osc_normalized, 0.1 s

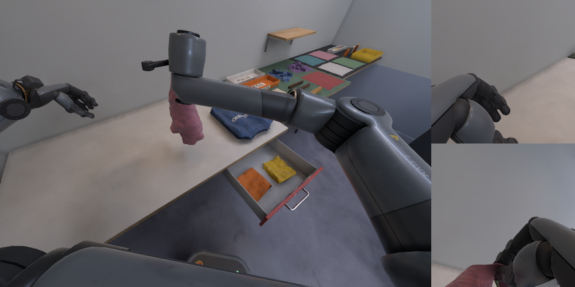R 626 206 1237, 53 24 -81, 78 24 58, 0, tips 14 43 123, 24 50 125, 6 51 126, -13 48 121. L 476 497 1139, 32 -31 -90, -87 -47 -14, 34, tips 16 -22 123, 26 -72 125, 6 -72 125, -15 -72 121. Base. Head 9 49. Camera 126 13 1437, 65 10 -75, 15 -99 0

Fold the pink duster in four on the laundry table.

[0.000, 0.000, 0.000, 0.000, 0.000, 0.000, 1.00, 0.000, 0.000, 0.000, 0.000, 0.000, 0.000, 0.000, 0.000, 0.000, 0.000, 0.000, 0.000, 0.000, 0.000, 0.000, 0.000, 0.000, 0.000, 0.29, 0.000, 0.000, 0.000, 0.000, 0.000, 0.000, 0.000, 0.000, 0.000, 0.000, 0.000, 0.000, 0.000, 0.000, 0.000, 0.000, 0.000]
